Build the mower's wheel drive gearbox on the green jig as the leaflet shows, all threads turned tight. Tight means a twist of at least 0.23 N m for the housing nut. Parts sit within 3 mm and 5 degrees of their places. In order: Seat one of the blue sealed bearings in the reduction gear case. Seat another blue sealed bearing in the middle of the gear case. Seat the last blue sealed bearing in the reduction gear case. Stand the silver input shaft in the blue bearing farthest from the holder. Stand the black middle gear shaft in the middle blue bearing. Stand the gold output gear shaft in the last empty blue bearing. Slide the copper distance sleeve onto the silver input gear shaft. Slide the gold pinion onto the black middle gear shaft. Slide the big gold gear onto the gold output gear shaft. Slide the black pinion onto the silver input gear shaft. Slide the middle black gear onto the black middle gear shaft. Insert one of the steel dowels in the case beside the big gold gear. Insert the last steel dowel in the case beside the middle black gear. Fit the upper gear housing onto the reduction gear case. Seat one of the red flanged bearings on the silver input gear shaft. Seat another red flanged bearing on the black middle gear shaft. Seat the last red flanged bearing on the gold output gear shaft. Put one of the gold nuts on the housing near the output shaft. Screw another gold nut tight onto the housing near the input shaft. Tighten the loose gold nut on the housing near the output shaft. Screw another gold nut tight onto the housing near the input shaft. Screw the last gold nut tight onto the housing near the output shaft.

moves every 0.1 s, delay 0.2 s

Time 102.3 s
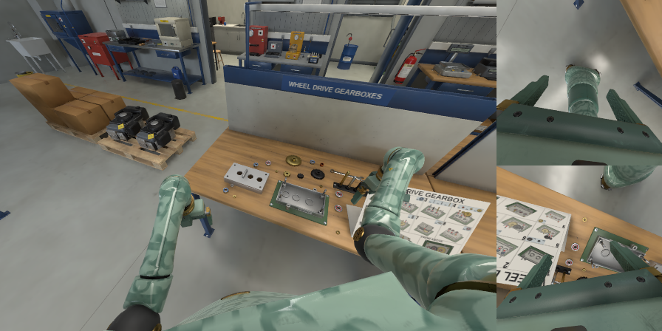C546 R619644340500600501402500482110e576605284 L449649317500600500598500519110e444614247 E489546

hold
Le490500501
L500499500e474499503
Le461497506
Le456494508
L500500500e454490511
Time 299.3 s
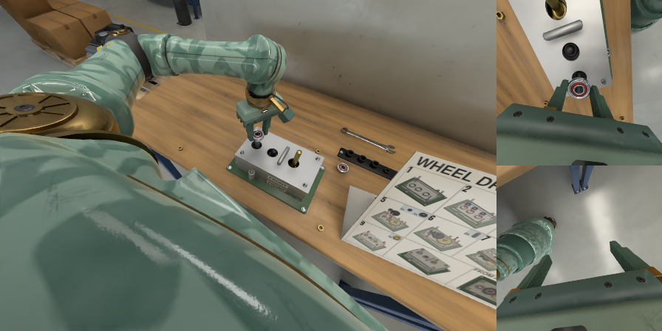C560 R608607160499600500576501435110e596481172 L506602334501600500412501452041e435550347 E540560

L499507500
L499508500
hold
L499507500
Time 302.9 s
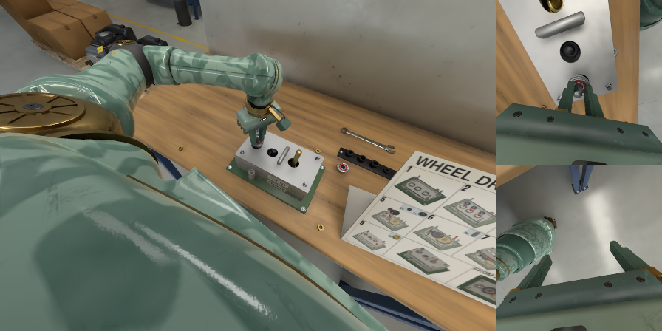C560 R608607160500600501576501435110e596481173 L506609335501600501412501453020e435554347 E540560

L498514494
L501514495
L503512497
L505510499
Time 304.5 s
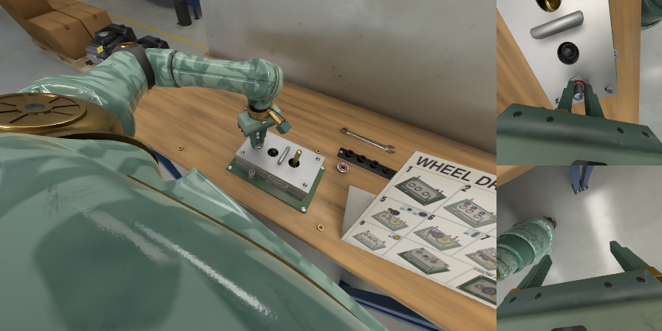C560 R608607160500600501576501435110e596481173 L506611335500600501412501453020e435555346 E540560

L499460504500491499500
L498452516500485499500
L497458529499480499540
L495481546498475499500
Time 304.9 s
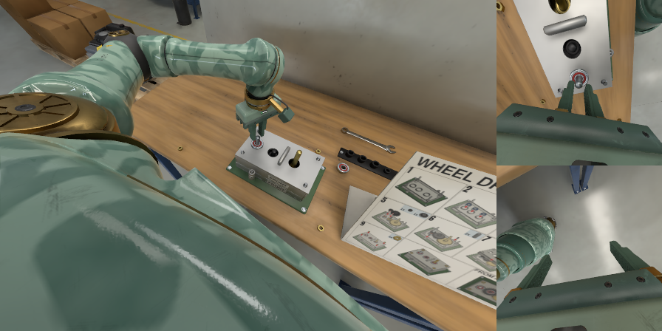C560 R608606160500600500576501435110e596481172 L506600335501600500416501445020e435551347 E540560

L494505558497471498500
L493523563498468498500
L494531562499467498500
L495534561500467498500
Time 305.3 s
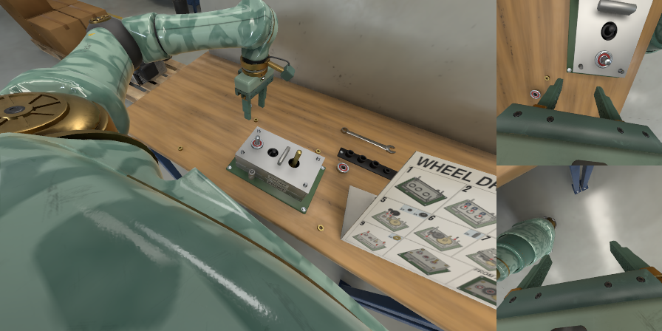C560 R608606160500600500576501435110e596481172 L504595355504600497443500418060e431545347 E540560

L494535561500467497500
L494535561500468497500
L494535560501471497500
L495532554501476498500
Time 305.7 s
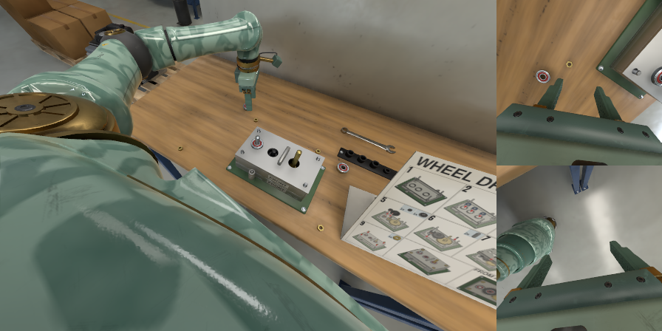C560 R608606160500600500576501435110e596481172 L501609381508600498486499401060e434550347 E540560

L496529544501482499500
L498523528502488499500
L499518514502493500500
L499511505
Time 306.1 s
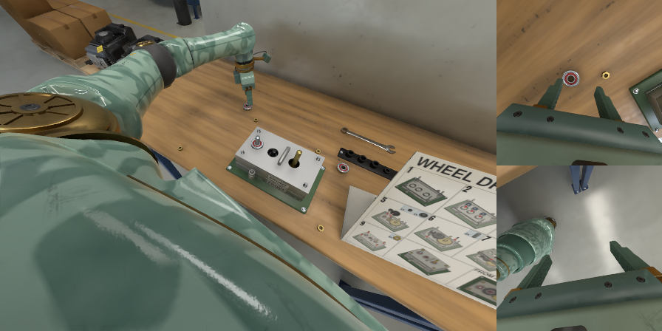C560 R608606160500600500576501435110e596481172 L499621401510599501518499402060e445555347 E540560

hold
hold
hold
L498504500
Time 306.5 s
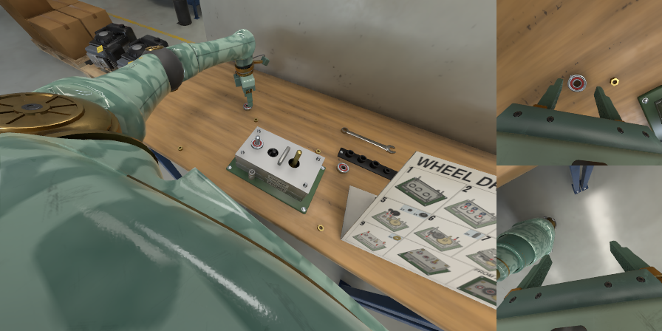C560 R608607160500600500576501435110e596481172 L499624404510599502522500402060e449557347 E540560

L497509501500500499500
L498515501
L498519501
L499517500501500500500
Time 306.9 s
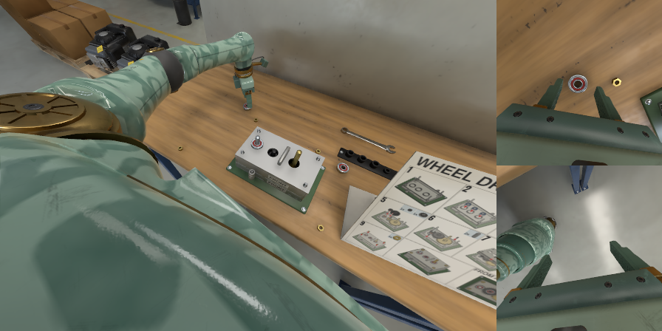C560 R608607160500600500576501435110e596481172 L498627404511599503522500402060e449558347 E540560

L500511500
L500505500
hold
hold
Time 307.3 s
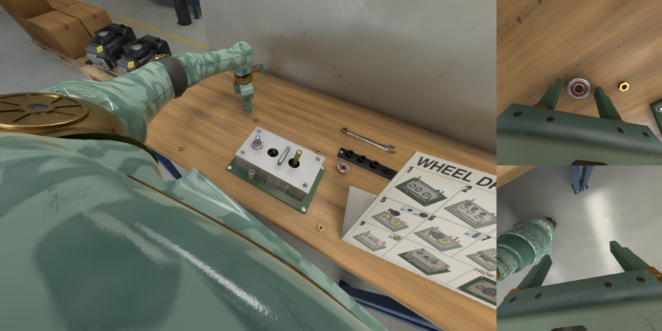C560 R608607160500600500576501435110e596481172 L498633404511599503522501402060e451561346 E540560

L500500500500500500460
L500500500500500500460
L500499499500500500460
L500499499500500500490
L499499500500500500490
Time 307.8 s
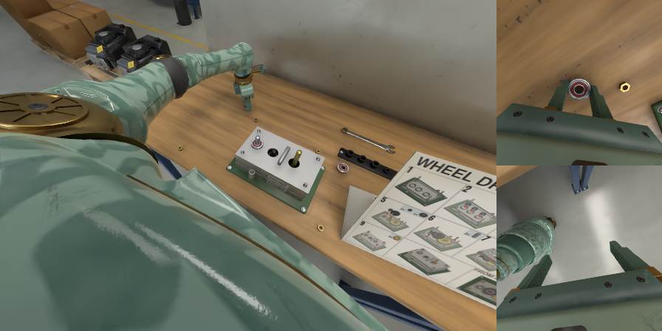C560 R608607160500600500576501435110e596481172 L498633405511599503522501402040e451561346 E540560

L499499500500500500490
hold
hold
L500500500
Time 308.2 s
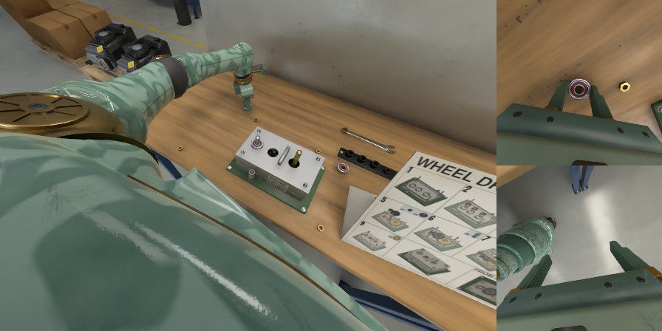C560 R608607160500600500576501435110e596481172 L498633404511599503522501402040e451561346 E540560

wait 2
L500493499
L501485498
L506475489500502500500
L513467478500505500500
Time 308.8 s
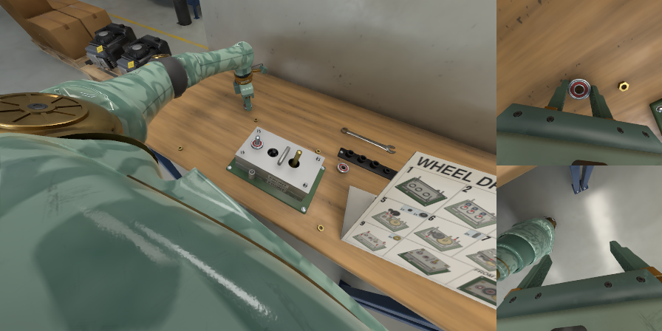C560 R608607160499600500576501435110e596481172 L498631404511599504522501402040e450560346 E540560

L521463465500508500500
L527461456499510500500
L529462451499511500500
L529464449499512500500
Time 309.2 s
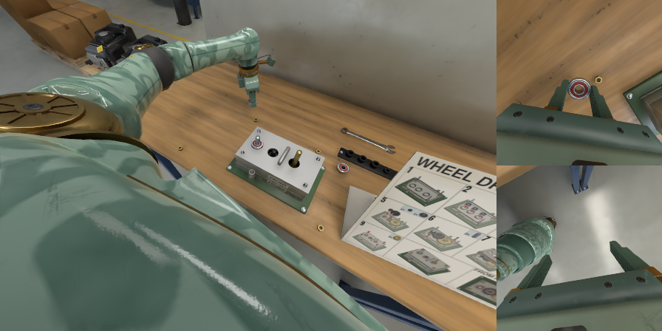C560 R608607160500600500576501435110e596481172 L505618394511599503514502401040e444557347 E540560

L525468445499512500500
L522472441499513500500
L516479437499513500500
L511486433499513501500
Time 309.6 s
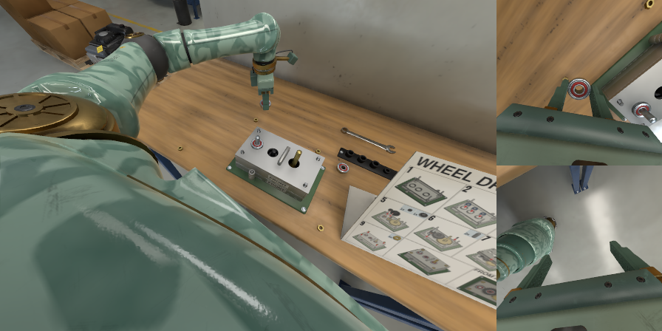C560 R608607160499600500576501435110e596481172 L516604372512599501498501400040e442552348 E540560

L505493432499512501500
L501499432499511500500
L499503438499509500500
L499505449499507500500
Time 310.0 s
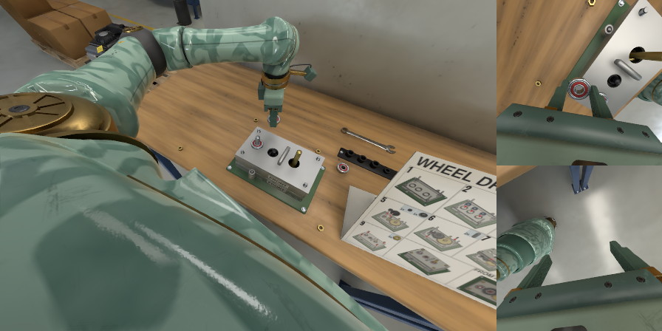C560 R608607160499600500576501435110e596481172 L520600345511599499480501402040e442549348 E540560

L499507466499505500500
L500509481
L500506492
hold
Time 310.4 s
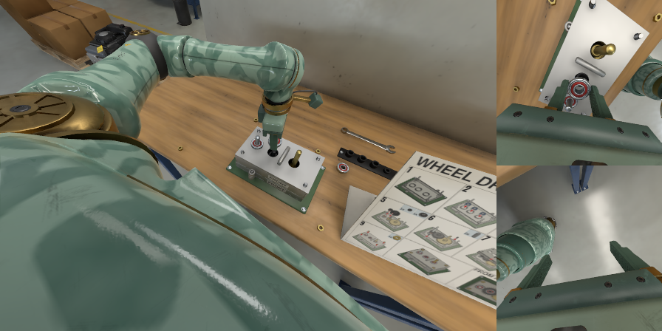C560 R608607160499600500576501435110e596481172 L519602327511599497472501404040e445551348 E540560

hold
L500500500
L500501500
L500504500
L500507500500501501500
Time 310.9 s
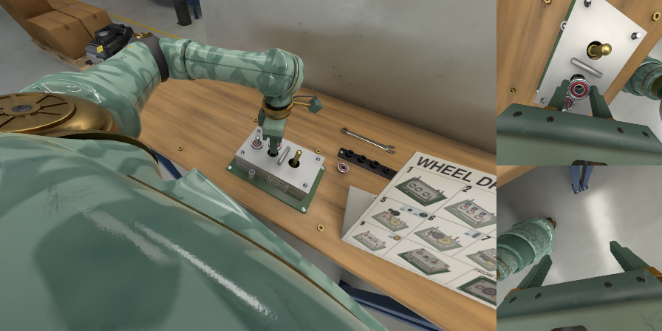C560 R608607160500600500576501435110e596481172 L520604326511599497472500404040e445552348 E540560

L500509500
L499508499
L499508499
L500506500
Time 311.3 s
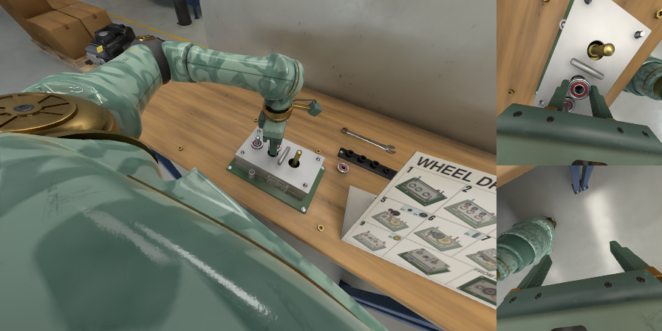C560 R608607160500600500576501435110e596481172 L520606326510599497471500404040e446553348 E540560

L500504500
hold
hold
L499504500
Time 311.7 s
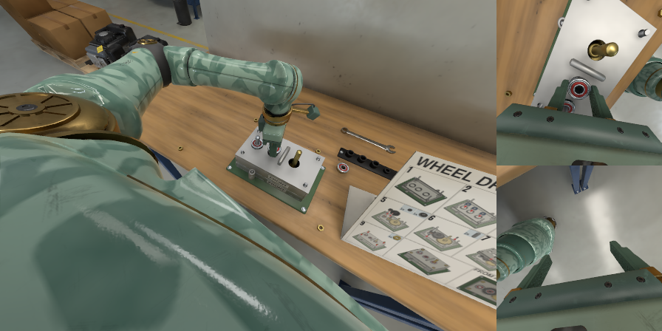C560 R608607160500600500576501435110e596481172 L520608326510599497471500404040e446555348 E540560

L499506501
L499507501
L499508501
hold
hold
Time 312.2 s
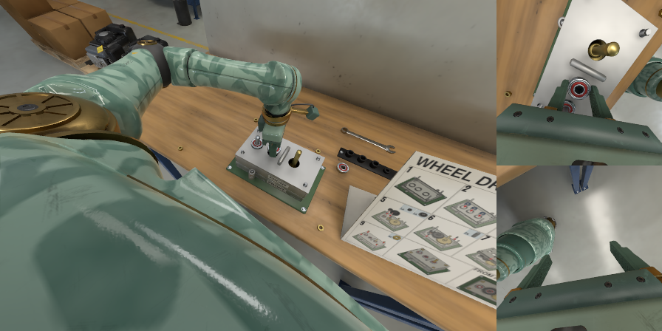C560 R608607160500600500576501435110e596481173 L520609326510599497471500404040e445555348 E540560

hold
L499504500500500500510
L499501499500500501508
L499495500502500506500
L499486501504500510500
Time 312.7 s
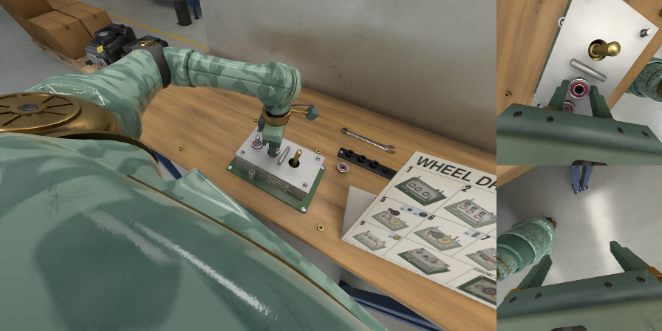C560 R608607160499600500576501435110e596481172 L520610326510599497471500404050e445555348 E540560

L500488500503500508500
hold
hold
hold
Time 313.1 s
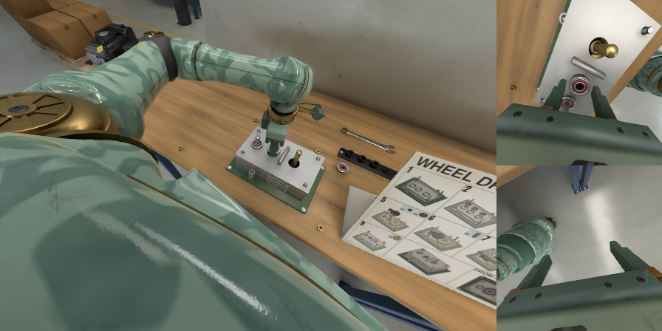C560 R608607160499600500576501435110e596481172 L519606326501600500471501404048e451551349 E540560

L499499500500500500472
hold
hold
L500500500
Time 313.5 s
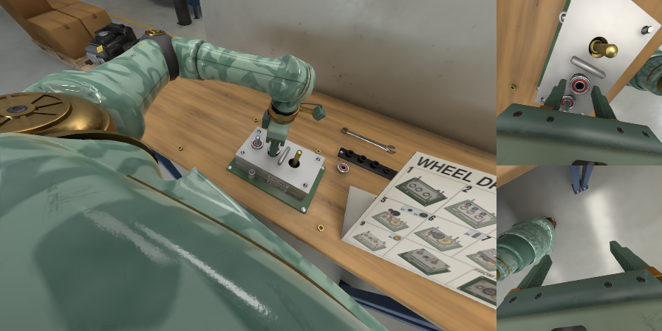C560 R608607160500600500576501435110e596481172 L519606326500600500471500404048e451551349 E540560

hold
hold
L500501500
L500504500
